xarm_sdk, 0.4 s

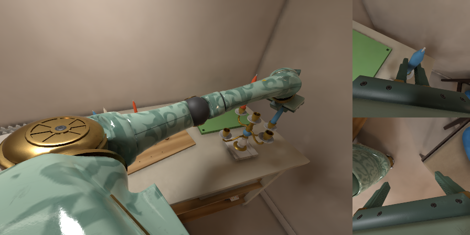R 304 -399 771, 0 0 -100, 58 -82 0, 110. L 754 110 1060, 69 -13 -71, -19 -98 0, 17. Base. Head 50 41. Camera 117 65 1391, 48 58 -66, 77 -64 0
right.set_servo_cartesian([304.0, -399.3, 771.4, 180.0, -0.1, 35.4])
right.set_gripper_position(850)
left.set_servo_cartesian([754.1, 109.8, 1059.9, -179.9, -44.5, -10.8])
left.set_gripper_position(128)
base.move(0.0, 0.0, 0.0)
head.move(50.1, 41.1)

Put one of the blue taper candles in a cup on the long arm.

right.set_servo_cartesian([303.9, -399.1, 771.6, 180.0, -0.1, 35.4])
left.set_servo_cartesian([754.6, 109.8, 1052.3, -180.0, -44.5, -10.7])
left.set_gripper_position(87)
